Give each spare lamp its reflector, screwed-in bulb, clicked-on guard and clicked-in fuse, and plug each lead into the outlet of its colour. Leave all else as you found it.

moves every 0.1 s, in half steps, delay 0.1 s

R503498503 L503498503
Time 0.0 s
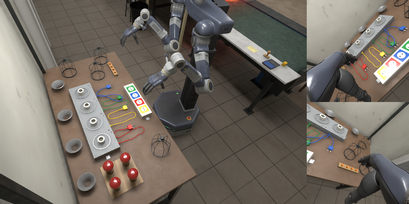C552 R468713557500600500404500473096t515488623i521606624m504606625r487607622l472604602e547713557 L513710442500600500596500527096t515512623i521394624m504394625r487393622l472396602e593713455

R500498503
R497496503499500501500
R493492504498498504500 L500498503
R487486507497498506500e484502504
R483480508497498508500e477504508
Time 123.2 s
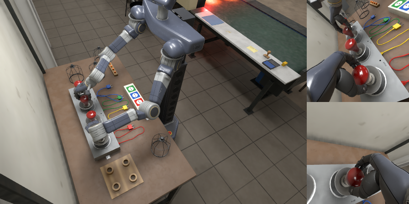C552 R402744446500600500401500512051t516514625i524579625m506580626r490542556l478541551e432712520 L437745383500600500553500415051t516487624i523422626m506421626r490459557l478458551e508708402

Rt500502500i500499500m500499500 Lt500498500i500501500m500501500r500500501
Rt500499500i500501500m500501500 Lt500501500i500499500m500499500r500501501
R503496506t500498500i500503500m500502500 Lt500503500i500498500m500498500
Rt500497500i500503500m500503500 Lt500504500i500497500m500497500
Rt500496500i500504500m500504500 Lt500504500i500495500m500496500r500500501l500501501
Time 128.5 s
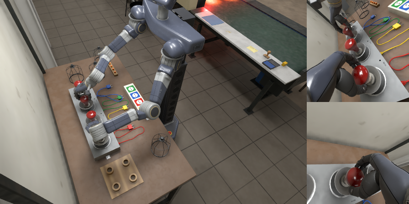C552 R402745446500600500401500512051t515513624i524580626m507579625r490543556l478542551e431711520 L437745383500600500553500415051t516487625i524421626m506421625r490457556l478459551e508708402

Rt500501500i500499500m500499500 Lt500499500i500501500m500501500
Rt500499500i500501500m500501500 Lt500501500i500499500m500499500
Rt500497500i500502500m500502500 Lt500502500i500497500m500497500
Rt500496500i500503500m500503500 Lt500503500i500496500m500496500
Rt500496500i500504500m500504500 Lt500503500
Rr500499501l500500501 Lm500498500r500501502l500501501
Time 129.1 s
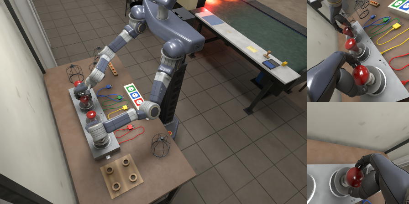C552 R402744446500600500401500512058t515509625i525583626m507583626r490543556l478542551e431711520 L437745383500600500553500415059t516490625i524417626m506417625r490457556l478459551e508708402

Rt500499500i499501500r500500503l500498504 Lt499501500r500503503l501503503
R500498503500480500500r500499504l500499503 L500498503500482500500m500499500r500502506l501502505
R500498503500440500500t500501500r500498507l501498505 L501498501500442500500r500501504
R501500504500412500500l501500503e478518579 L503500503500412500500r500500503l500500502e560568529
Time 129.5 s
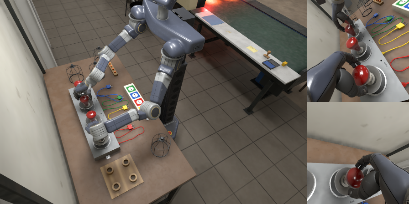C552 R402744446500600500400500499062t515508625i524585626m507585626r490542559l478540554e431711522 L437745382500600500562500422061t515492625i524416626m506415625r490460561l479461555e509709402

R503500506499402499500r500500503l500500503 L503498506499402501500t500499500r500500502l500500502
R501498504499400499500r500500502l500500502 L503496506500400500500r500500502
R500498503497402500500r500500502e484498565 L500498503500400500500r500500502l501500502
R501500501497402500500l501500501 L499498501500402500500r500500502
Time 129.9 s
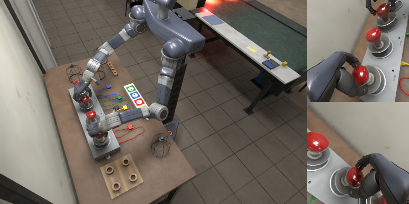C552 R402744447500600501427501432062t515508625i524585626m507585626r490541564l478540558e427715538 L437745383500600500599500485061t515491625i524416626m506415625r490460563l478461557e521724411

R499498501500404500500r500499501l501500501 L500498503500406500500r500500502l500500502
R499498501500406500500r500499501 L501498504500406500500
R501498501499406499500l500499501 L500498503500406500500
R501498501499404499500 L500500503500406500500
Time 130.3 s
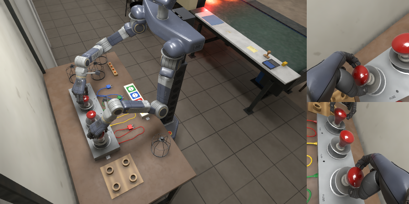C552 R402744447500600501490501401062t515508625i524585626m507585626r490540566l479540559e423711545 L437745383500600500584500554061t515491625i524416626m506415625r490460566l478461560e522732421

R500498500499402499500 L501500501499404499500
R500498500499404499500 L501500501499404499500
R503498500497410500500 L500498500501410499500e441476493
R504498502499418501500 L501498501501418499500
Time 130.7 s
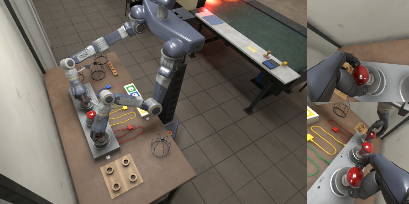C552 R402744446500600501559500419062t515508625i524585626m507585626r490540566l478539560e420703534 L437745383499600500528500596061t515491625i524416626m506415625r490460566l478461560e514732425

R503496503500444500500 L504498502499444499500
L503498503499476499500
R501500504500496500500
hold
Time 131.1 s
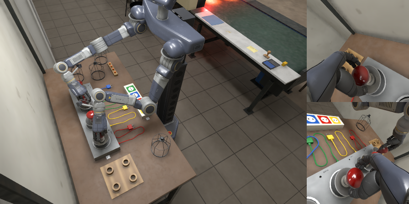C552 R402744446501600500582500442062t515508625i524585626m507585626r490540566l478539560e421694521 L437745383500600500494500600061t515491625i524416626m506415625r490460566l478461560e505728424

hold
Rt500501500m500498500 L500500500i500501500m500502500
R501502501t500505500i500496500m500495500 L500502500t500496500i500504500m500505500
Rm500495500
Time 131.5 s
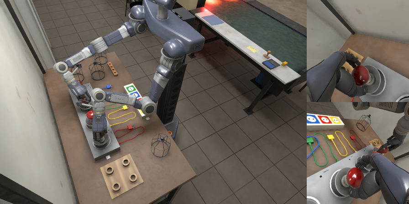C552 R402744446501600500582500443060t515509625i524585626m507584626r490540566l478539560e421694521 L437745383500600500494500600060t515491625i524416626m506416625r490460566l478461560e505728424

R503500503499506501500t500504500i500496500m500494500 L503500503500506500500t499496500i500505500m500505500
R501498504500534503500t500499500i500496500m500499500e490524545 L503498503500534500500t499501500i500505500m501500500
R501498504500564500500i500495500 L503498503500564500500i500501500
R503498506500582500500t500503500i500498500m499497499 L501498504500582500500t500494499i499502499m500503499l501500499
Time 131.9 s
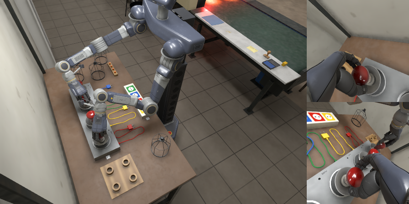C552 R402745446499600501571501429054t515511625i524581626m507581626r490540566l478539560e420697525 L437745383500600500512500599055t515490625i524421626m506419625r490460566l478461560e508729424

R501498504500592500500t500511499i499496499m499493498r500501498l501501498 L501498504500592500500t500486499i499506499m499507499r500500497l501500497
R500500503499596501500t501517498i499493499m500490498r500500497l501500497e508540567 L501498501500596500500t501482498i499509499m499509498e548508487
R499498501499596501500t501516498i499492499m500490498r500500497l501500497e519542546 L501498501500596500500t500484498r500500497l501500497
R500498503497596500500t501517498i499490499m500488498r500500497l501500497 L501498501500594500500t500483497i499511499m500510498r500500497l501499497
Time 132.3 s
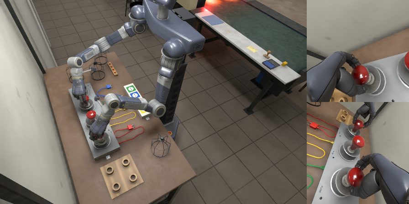C552 R402745446499600501509501400051t516514624i524580625m506580626r490540564l479539557e421707542 L437745383501600500573499569051t516487625i524421625m506421625r490460563l479461557e519733424

R500498503499596499500r500500497 L501498501501594501500
R500498503500596500500m500488497r500500497l500500498 L501498501501596501500r500500497l500500498
R500498503500598500500r500500497l500500498 L501498501500598500500i499510499r500500497l500500498
R498498504500600500500 L503498503500598500500
